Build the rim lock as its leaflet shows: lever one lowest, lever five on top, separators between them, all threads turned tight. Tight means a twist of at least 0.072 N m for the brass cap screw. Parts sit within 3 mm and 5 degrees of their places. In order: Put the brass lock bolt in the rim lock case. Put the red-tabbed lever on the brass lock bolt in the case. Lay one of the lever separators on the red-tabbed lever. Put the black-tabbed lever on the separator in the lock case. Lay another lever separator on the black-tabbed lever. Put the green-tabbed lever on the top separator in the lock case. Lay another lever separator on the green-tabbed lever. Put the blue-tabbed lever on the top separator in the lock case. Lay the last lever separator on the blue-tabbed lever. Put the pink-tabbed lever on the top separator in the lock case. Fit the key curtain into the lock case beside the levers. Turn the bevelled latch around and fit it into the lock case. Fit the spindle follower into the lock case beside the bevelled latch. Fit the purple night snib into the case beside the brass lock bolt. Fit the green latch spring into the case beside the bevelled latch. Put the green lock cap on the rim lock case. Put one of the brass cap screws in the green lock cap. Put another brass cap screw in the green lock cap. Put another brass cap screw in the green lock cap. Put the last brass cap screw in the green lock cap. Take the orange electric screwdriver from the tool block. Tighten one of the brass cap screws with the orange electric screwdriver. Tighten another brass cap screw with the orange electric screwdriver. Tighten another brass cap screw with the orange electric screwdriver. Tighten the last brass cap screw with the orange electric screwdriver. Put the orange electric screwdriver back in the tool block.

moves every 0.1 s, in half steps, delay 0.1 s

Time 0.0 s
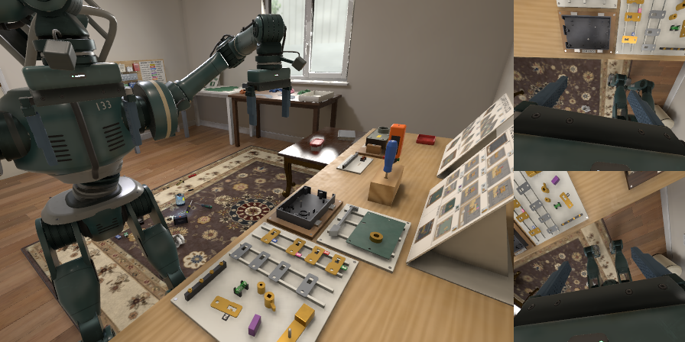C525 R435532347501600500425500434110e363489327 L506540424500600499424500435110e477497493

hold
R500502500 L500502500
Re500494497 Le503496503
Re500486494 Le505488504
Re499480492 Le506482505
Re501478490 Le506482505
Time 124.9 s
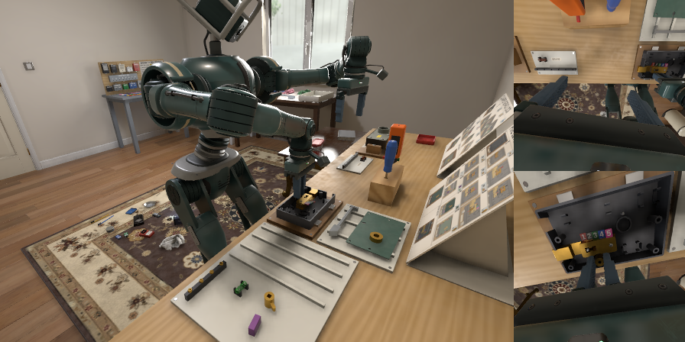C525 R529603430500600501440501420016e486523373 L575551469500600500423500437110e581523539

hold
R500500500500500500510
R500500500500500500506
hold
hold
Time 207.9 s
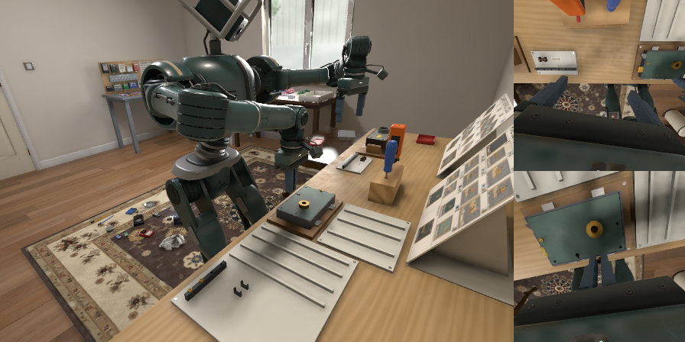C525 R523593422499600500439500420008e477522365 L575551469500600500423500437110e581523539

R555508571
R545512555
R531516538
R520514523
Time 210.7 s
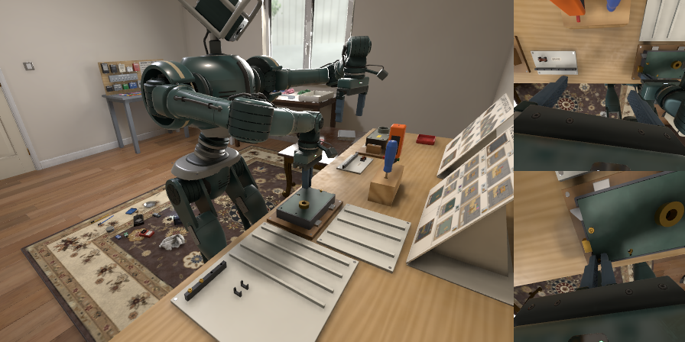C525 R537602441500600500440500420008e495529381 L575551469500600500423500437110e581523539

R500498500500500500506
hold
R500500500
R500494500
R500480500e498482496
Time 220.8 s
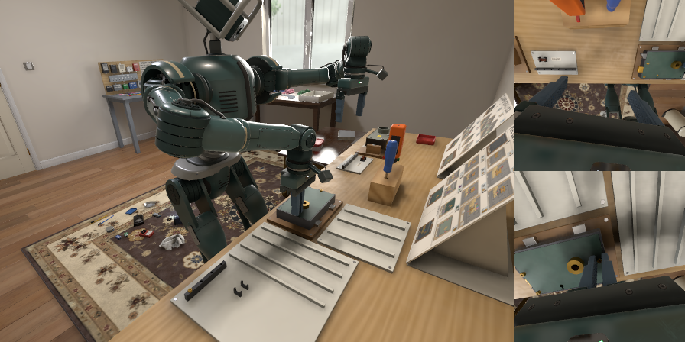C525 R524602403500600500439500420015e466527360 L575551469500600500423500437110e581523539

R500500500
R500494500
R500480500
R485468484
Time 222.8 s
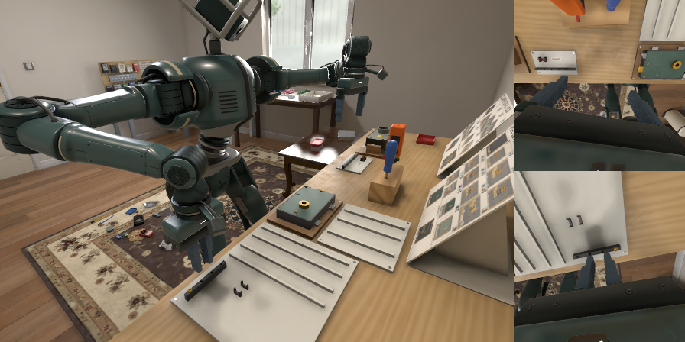C525 R467596348501600501439501420018e396524364 L575551469500600500423500437110e581523539

R476522476
R486516485
R492510493
R497504497
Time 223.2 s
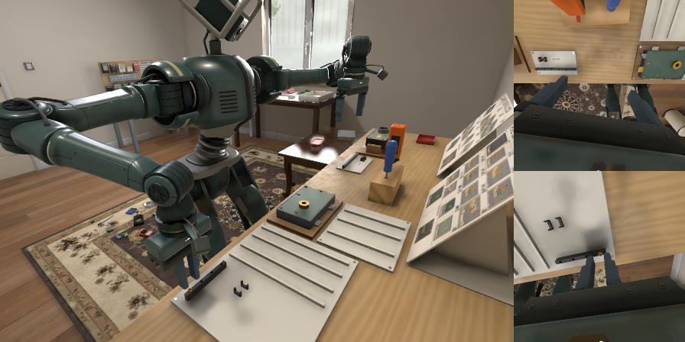C525 R462600343500600500440500420018e393525366 L575551469500600500423500437110e581523539

hold
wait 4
R500512500
R500522500
R500526500
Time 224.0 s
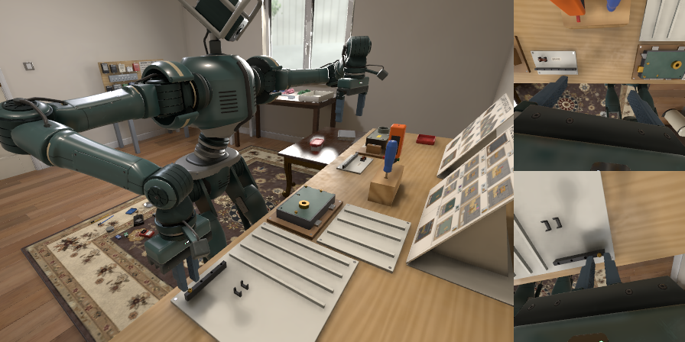C525 R461602343500600500439500420018e393525366 L575551469500600500423500437110e581523539

R500524500
R500518500
R500510500
hold
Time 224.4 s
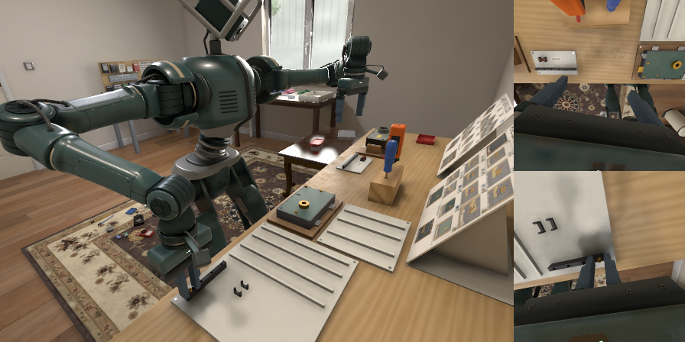C525 R461606343500600500440500420018e394525365 L575551469500600500423500437110e581523539

R500502500
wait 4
R500502500500500500482
hold
hold
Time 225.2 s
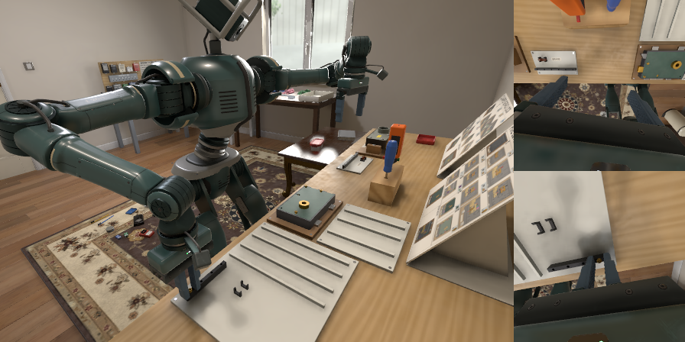C525 R461607342500600500439500420012e395525365 L575551469500600500423500437110e581523539

hold
hold
R502504501
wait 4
R500492500
R502484501
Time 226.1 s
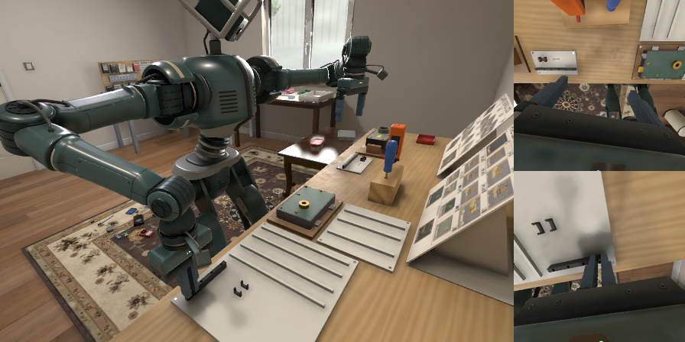C525 R461607343500600500439500420008e395525364 L575551469500600500423500437110e581523539

R500474500
R503466505
R517448523
R536438547
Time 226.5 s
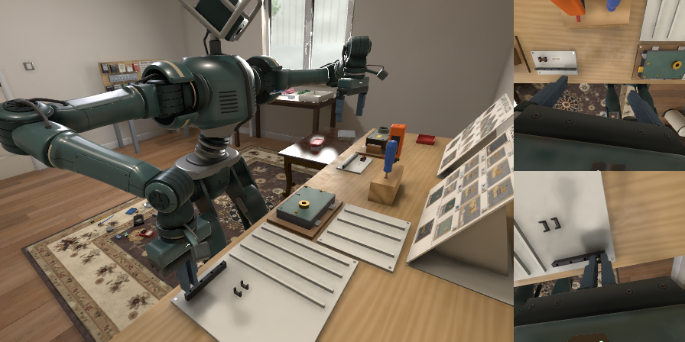C525 R462602343500600500439500420008e393525365 L575551469500600500423500437110e581523539

R553454567
R561482579
R564498585
R565500586
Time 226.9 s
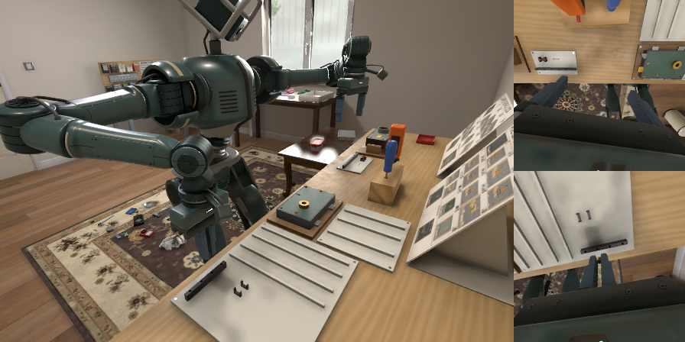C525 R472593356500600500439500420008e398524363 L575551469500600500423500437110e581523539

R565500586e579496468
R565500586e587492470
R567500585
R567500585
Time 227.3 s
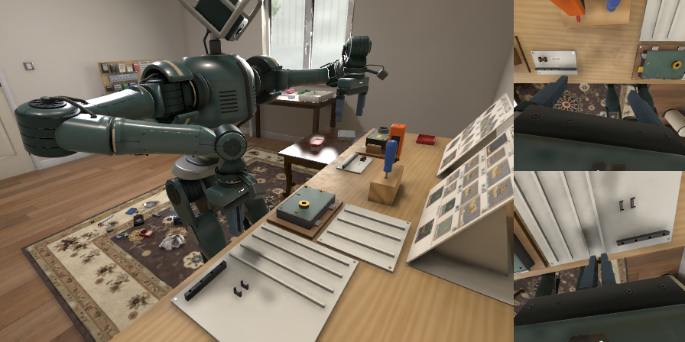C525 R486593374500600500439500420008e414524356 L575551469500600500423500437110e581523539

R565500586
R565500586
R564500585
R564500582e613500514
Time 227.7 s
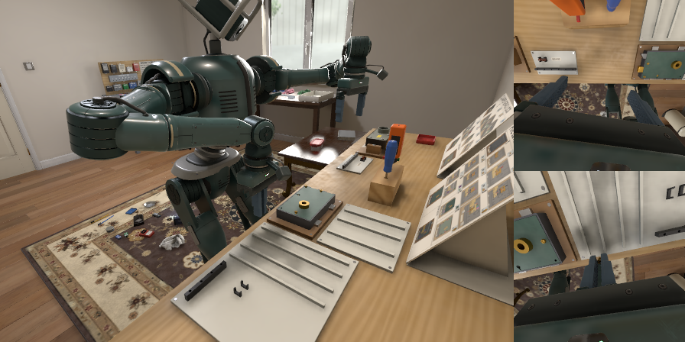C525 R500593392500600500439500420008e437524353 L575551469500600500423500437110e581523539

R556508570500500500500
R543514554
R528516538
R517514523
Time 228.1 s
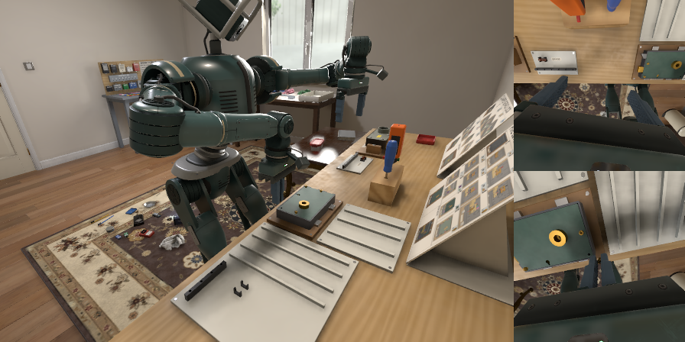C525 R511594407500600500439500420008e458526357 L575551469500600500423500437110e581523539

R509510514
R506506505
hold
hold
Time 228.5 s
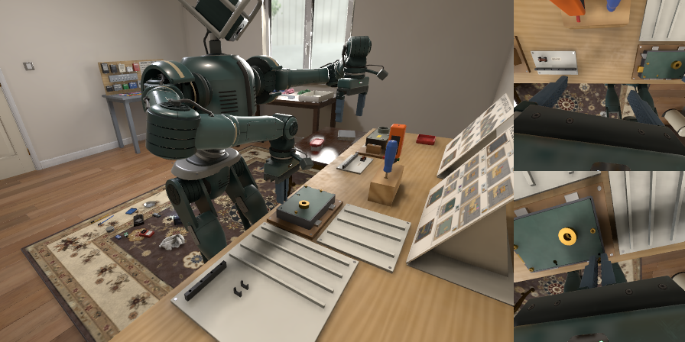C525 R514597411500600500439500421008e462527358 L575551469500600500423500437110e581523539

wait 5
R500502500
R500506500
R500510500
R500512500
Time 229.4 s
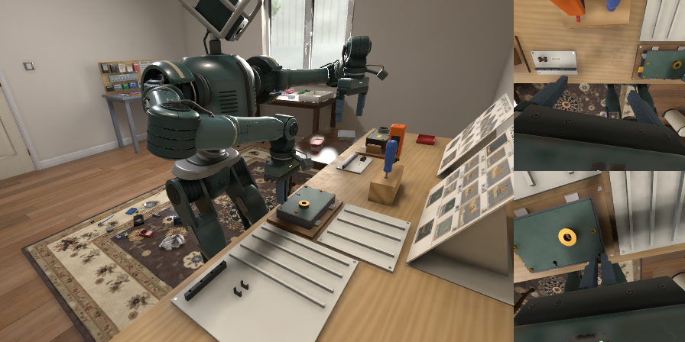C525 R514597411500600500439500420008e462528358 L575551469500600500423500437110e581523539

R500512500
R500512500
R500512500
R500512500
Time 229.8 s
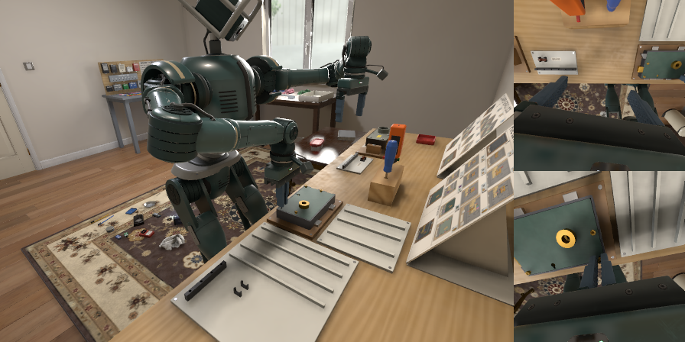C525 R514600411500600500439500420008e462529358 L575551469500600500423500437110e581523539

R500510500
hold
hold
hold
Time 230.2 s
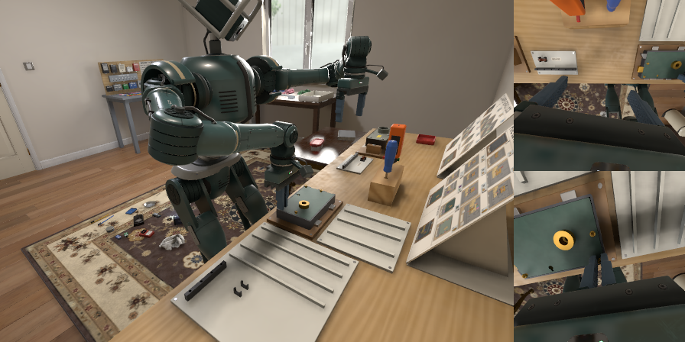C525 R514602411500600500439500420008e462530358 L575551469500600500423500437110e581523539

R500500500500500500510e502500501 L535500491500492500460e500482497
R500496500502500501506e500496500 L569502478500486500460e501466490
R500486500 L587502473500482500460e503472481
R497470497500500500500 L587502473500482500461
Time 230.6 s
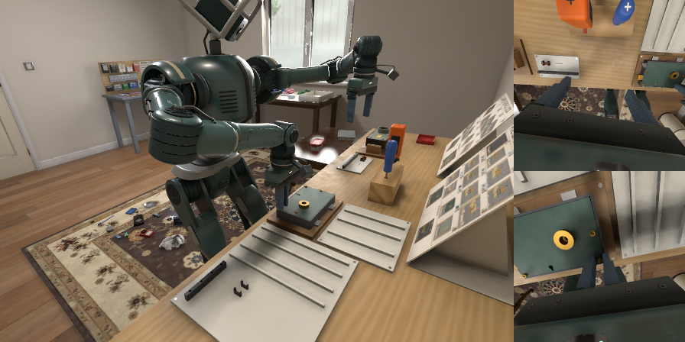C525 R514601411500600501439500420014e462530358 L584552466499600500427500432094e581519538

R483444486498498499500 L586500474501482498500
R467428468500496500516 L585500476500484497500
R445436447500494500500 L576500476500484497500
R429458433500494500500 L567502478498486499500
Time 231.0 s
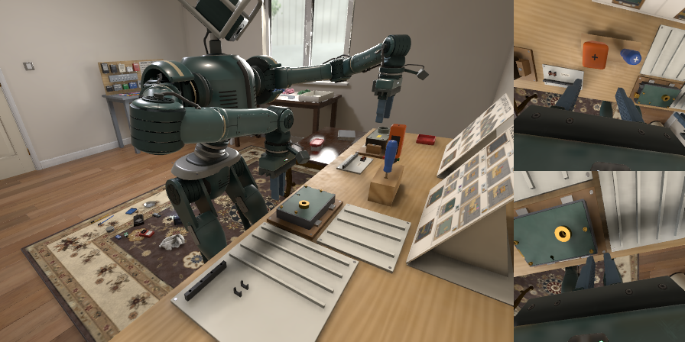C525 R510589406500600501441501419022e457524356 L602552461499600500436500423060e582518531

R423468427500492500500 L549500484498490499500
R423470427502492501500 L533500489500494497500
R424470426499492502500 L521500494501496498500
R423472425499492502500 L511500496
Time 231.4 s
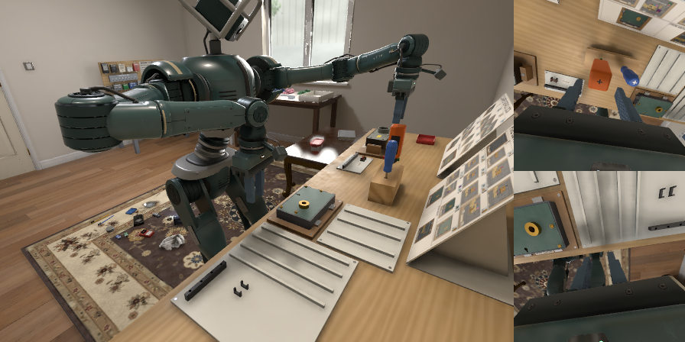C525 R493582391500600501445501416030e431521353 L612552457500600500441500419060e583517524

R423470425499492502500
R423470427500492500500
R423470427500492500500
R427472428499492502500
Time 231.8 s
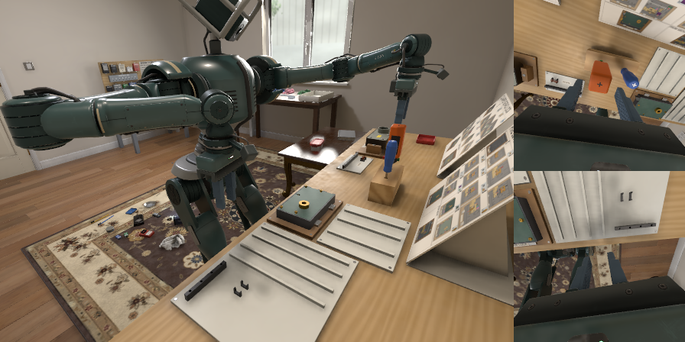C525 R477575375501600501451501413030e406521359 L612552457500600500442500419060e583517523

R447480448
R470488471
R488494487
R495498493500498500500
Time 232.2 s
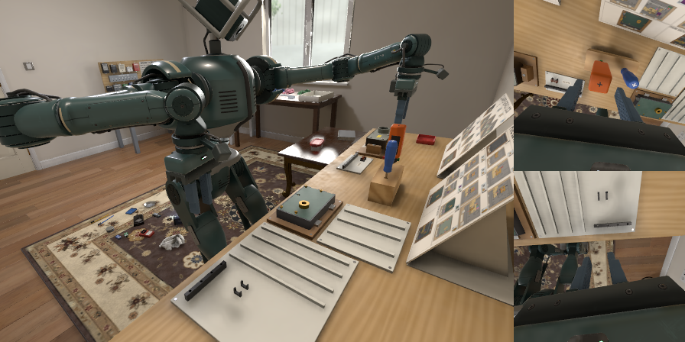C525 R467572366500600500453500412030e392523366 L612552457500600500442500419060e583517523

R498500496
hold
hold
hold
L500520500
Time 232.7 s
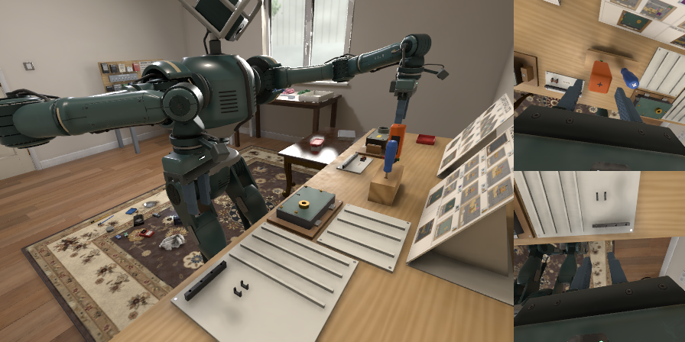C525 R466571365500600500454500411030e391523367 L612552457500600500442500419060e583517523

L500540497
L500554497
L498558499
L499560502
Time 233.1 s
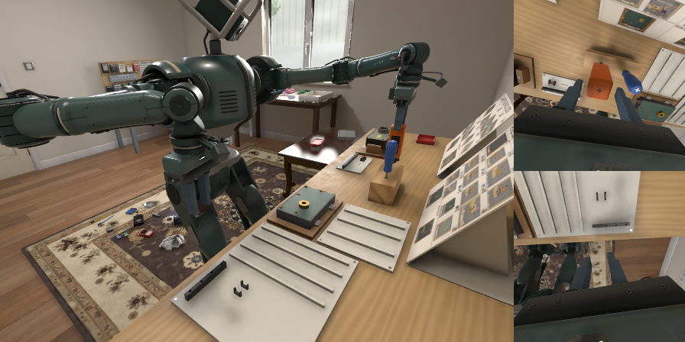C525 R467571365500600500454500411030e391523367 L612559457500600500442500419060e583520524

L500558500
L500546500
L500532500
L500518500
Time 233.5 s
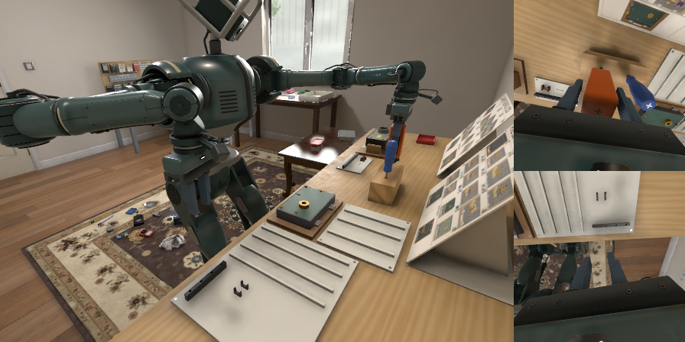C525 R467571365500600500454500411030e391523367 L612570457500600500442500419060e583525525

L500510500
hold
L500502500
L500500500498500499460
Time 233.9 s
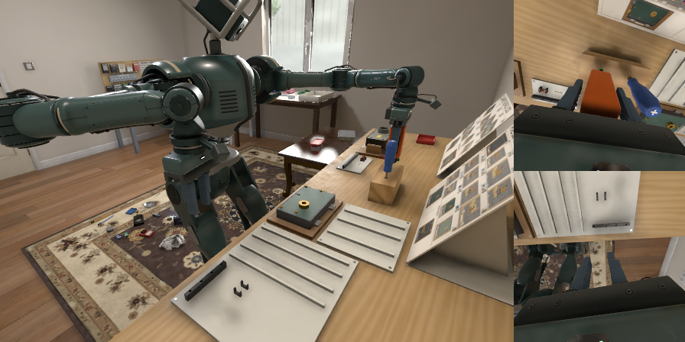C525 R467571365500600500454500411030e391523367 L612573457500600500442500419060e583526525

L500500500498500499460
L500500500500500500460
L500500500500500500460
L500500500500500500490
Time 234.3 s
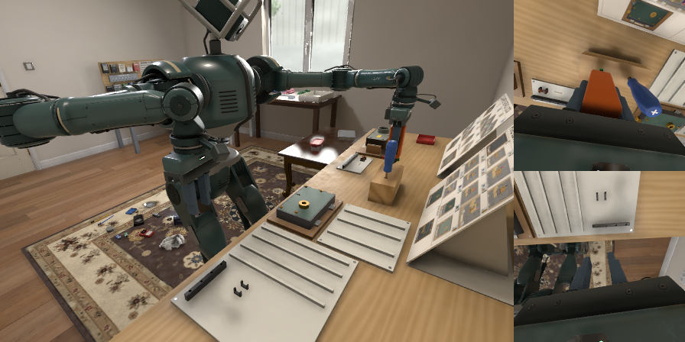C525 R467571365500600500454500411030e391523367 L612573457500600500442500419042e583526526

L500500500500500500490
L500500500500500500490
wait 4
L500482500
L500462500
L500438500
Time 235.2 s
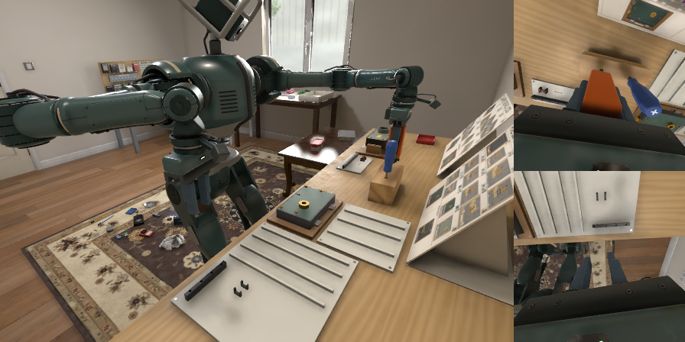C525 R467572365500600500454500411030e391523367 L612572457500600500442500419042e583526526

L498428499
L498416499502500501500
L495416503
L469430523e495460527
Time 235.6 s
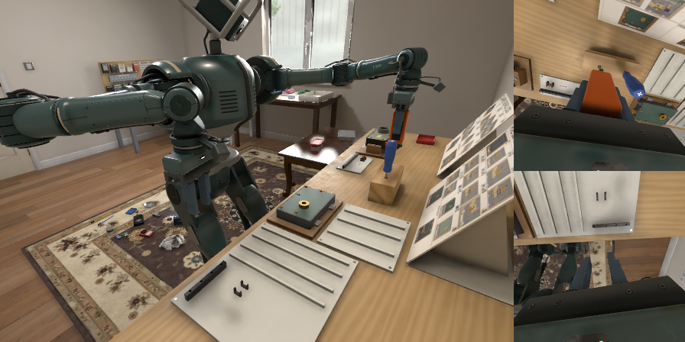C525 R467571365500600500454500411030e391523367 L612558457500600500442500419042e583520524

L436452543e491466562
L411474542e490482566
L398492520
L398506483
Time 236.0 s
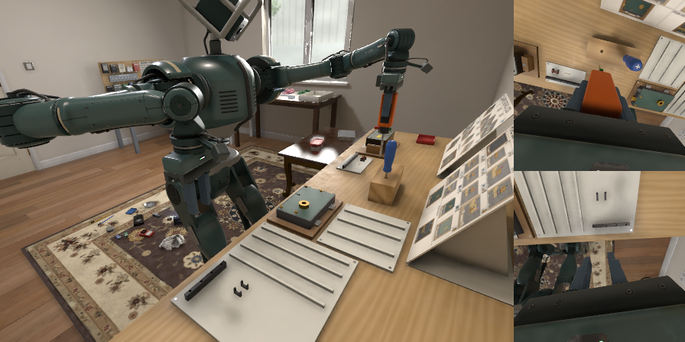C525 R467571365500600500454500411030e391523367 L601547464501600500442500419042e581514533

L403514453500502503500
L406518437
L408518435500502500500
L408516435
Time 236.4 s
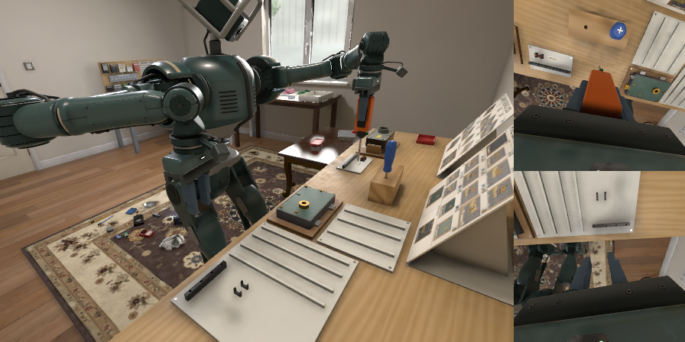C525 R467571365500600500454500411030e391523367 L581550456500600500441500419042e582514529

L408518435500502500500e499494428
L409522437e496496428
L412524439499502502500e492500424
L426524448e490502433
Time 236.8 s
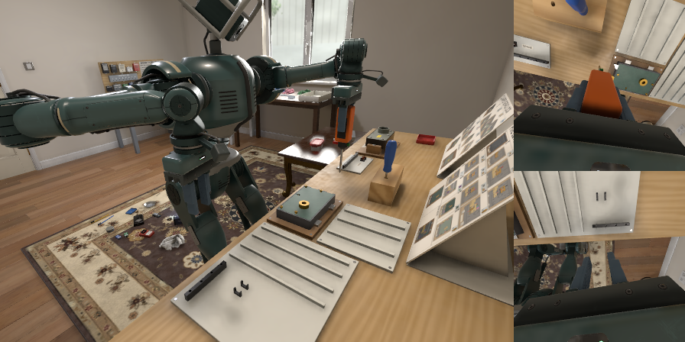C525 R467571365500600500454500411030e391523367 L561554443500600501440501420042e582514514

L443522461
L461518474
L475512483
L488506489
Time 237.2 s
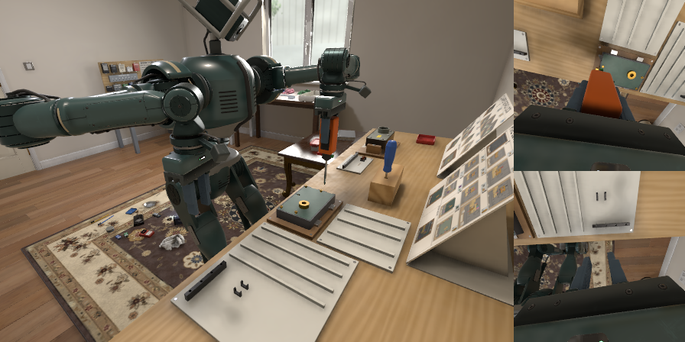C525 R467572365500600500454500411030e391523367 L548559434499600500440500420042e580515502

L494502495
hold
L498498499
hold
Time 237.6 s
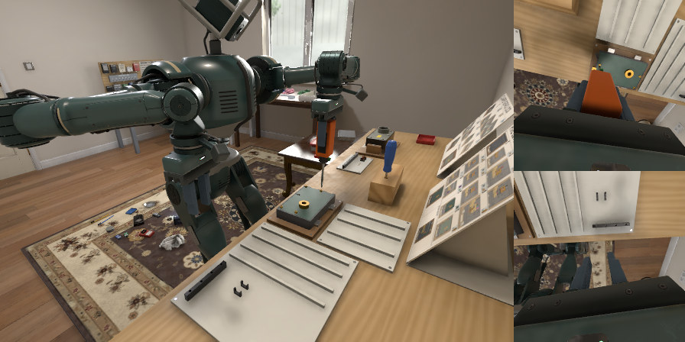C525 R467571365500600500454500411030e391523367 L546560433499600500440500420042e579515500

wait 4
L499500502
L497506500
L497512500501500498500
L498514499
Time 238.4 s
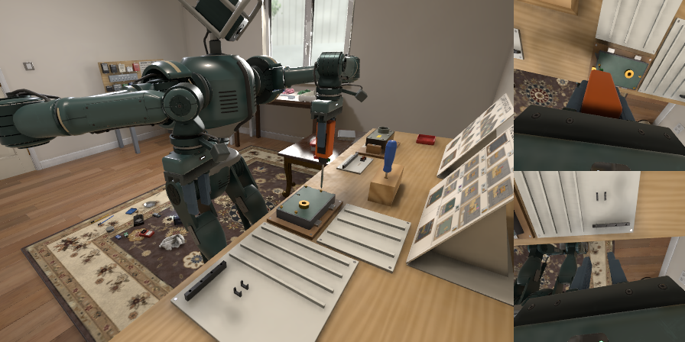C525 R467571365500600500454500411030e391523367 L546561433499600500440500420042e579515500

L498512499
L500512500
L499514502
L502516501
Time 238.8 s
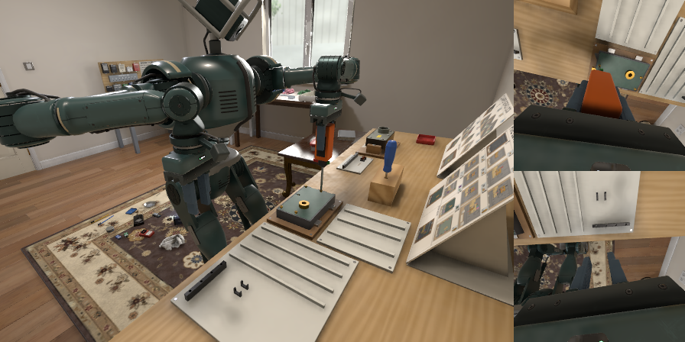C525 R466571365500600500454500411030e391523367 L546563433500600500440500420042e579516499

hold
L502514501
hold
hold
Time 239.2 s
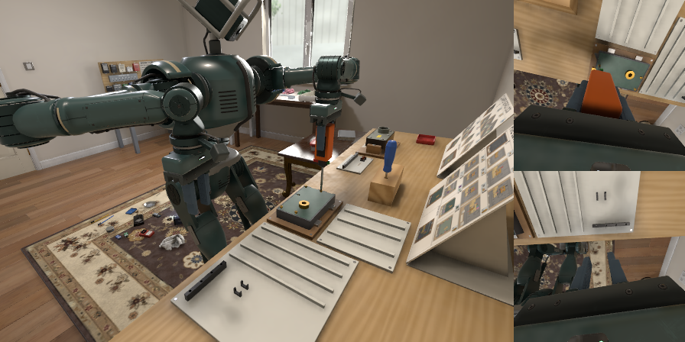C525 R466572365500600500454500411030e391523367 L546563433500600500440500420042e579516499

hold
L502514501
hold
L500514500
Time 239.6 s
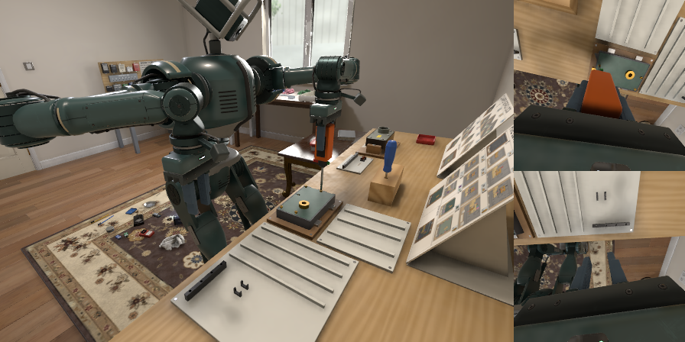C525 R466571365500600500454500411030e391523367 L546563433500600500440500420042e579516499

hold
L502516501
L502514501
hold
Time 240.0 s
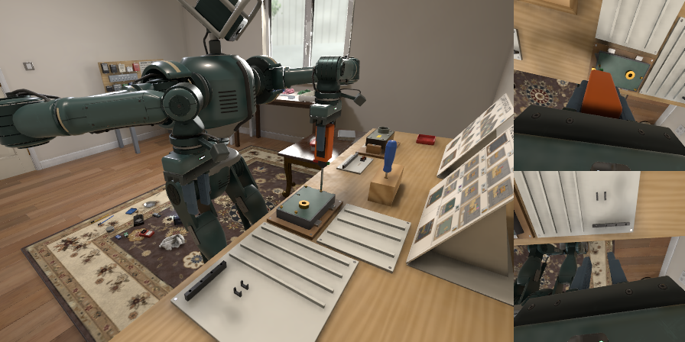C525 R466571365500600500454500411030e391523367 L546564433500600500440500420042e579517499

hold
L500514500
hold
L502514501
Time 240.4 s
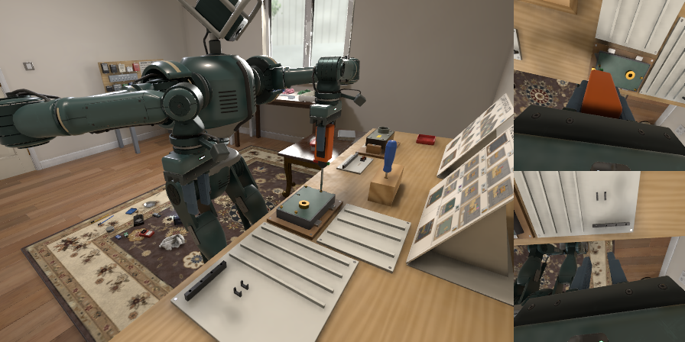C525 R466571365500600500454500411030e391523367 L546564433500600500440501420042e579517499

L502514501
hold
hold
L500516500
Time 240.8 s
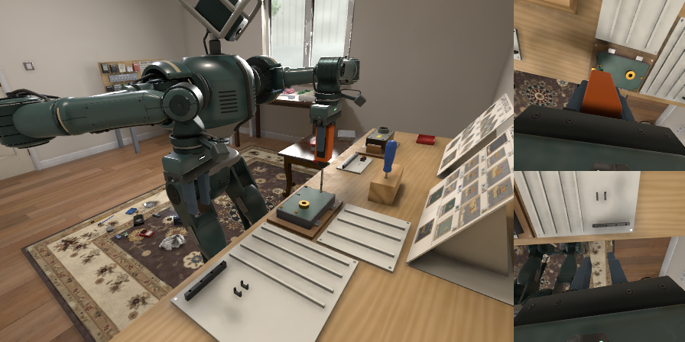C525 R466571365500600500454500411030e391523367 L546564433500600500440500420042e579517499

hold
L502514501
hold
hold
